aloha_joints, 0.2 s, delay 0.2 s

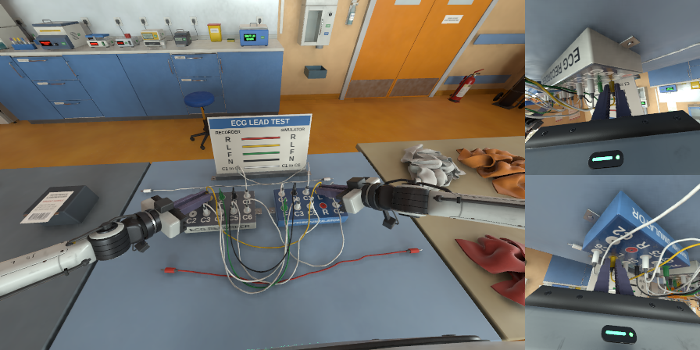R joints 84 71 -116 116 26 -20 58, 523 -241 63, 67 39 -63, -51 86 0, 11. L joints 42 65 -77 114 -15 -14 78, 521 161 66, 73 -56 -40, 61 79 1, 11. Torso joints 365. Base. Head -4 46. Camera 149 -6 536, 70 -5 -72, -7 -100 0
[0.730, 1.142, -1.351, 1.992, -0.256, -0.244, 1.360, 0.09, 1.461, 1.246, -2.017, 2.024, 0.454, -0.345, 1.004, 0.09, 0.365, 0.000, 0.000, 0.000, -0.074, 0.799]

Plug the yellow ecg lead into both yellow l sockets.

[0.754, 1.132, -1.392, 1.972, -0.221, -0.247, 1.337, 0.00, 1.469, 1.246, -2.022, 2.025, 0.463, -0.350, 0.997, 0.00, 0.364, 0.000, 0.000, 0.000, -0.073, 0.798]
